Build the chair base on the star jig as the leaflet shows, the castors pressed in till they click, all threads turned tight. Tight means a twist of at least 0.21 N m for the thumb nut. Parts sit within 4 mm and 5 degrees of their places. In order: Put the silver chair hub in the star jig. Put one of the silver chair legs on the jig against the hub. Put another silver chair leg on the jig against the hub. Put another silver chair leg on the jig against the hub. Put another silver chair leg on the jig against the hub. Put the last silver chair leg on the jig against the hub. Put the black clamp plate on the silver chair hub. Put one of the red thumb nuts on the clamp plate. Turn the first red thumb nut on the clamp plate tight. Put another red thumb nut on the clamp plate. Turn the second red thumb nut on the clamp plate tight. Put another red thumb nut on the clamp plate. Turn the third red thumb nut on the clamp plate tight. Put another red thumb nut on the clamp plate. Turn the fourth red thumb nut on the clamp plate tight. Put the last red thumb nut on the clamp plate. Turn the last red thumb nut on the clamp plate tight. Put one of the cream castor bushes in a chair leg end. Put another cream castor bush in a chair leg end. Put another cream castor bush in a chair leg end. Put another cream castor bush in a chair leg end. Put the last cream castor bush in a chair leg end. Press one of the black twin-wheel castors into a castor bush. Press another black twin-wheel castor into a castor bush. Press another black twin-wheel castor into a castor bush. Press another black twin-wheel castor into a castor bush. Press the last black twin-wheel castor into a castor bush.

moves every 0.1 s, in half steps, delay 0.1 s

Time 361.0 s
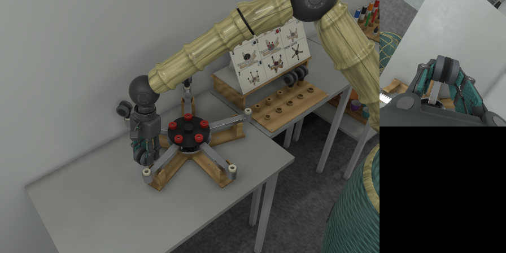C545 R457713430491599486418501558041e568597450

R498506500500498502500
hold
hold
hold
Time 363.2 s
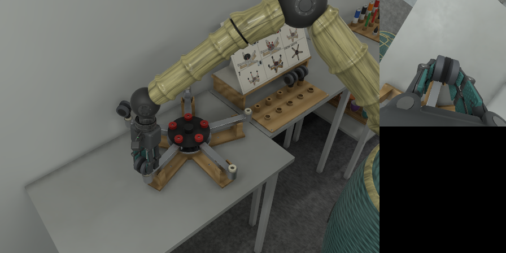C545 R456722430490598485418500558041e563601451

R500532500
hold
hold
R500512500
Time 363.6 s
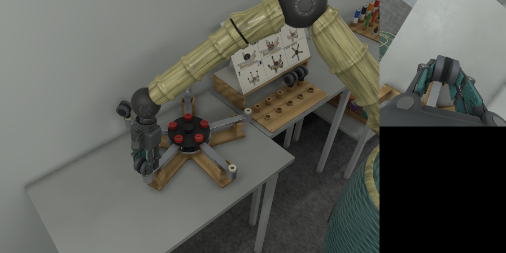C545 R456722430489598485418500558041e563602452

R500498500502500498500
R502494500
hold
hold
R500494500502500498510
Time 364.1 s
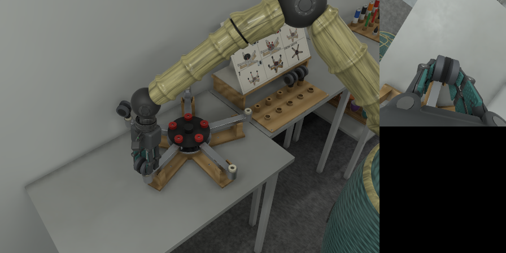C545 R456722430489598485418500558041e563601452

R500494500502500498509
hold
hold
hold
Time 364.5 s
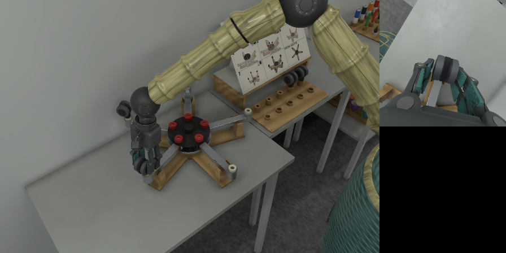C545 R456721430490598485418500558050e563601451

hold
hold
R502476500
R502450500
R502434500
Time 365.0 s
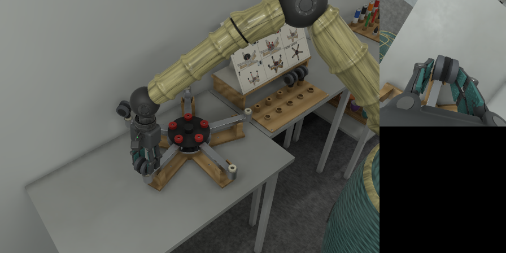C545 R456720430490598486418500558050e564600451

R507436505500502500503
R535454530500514500500
R568474556500524500500
R590486573500530500500e577452511
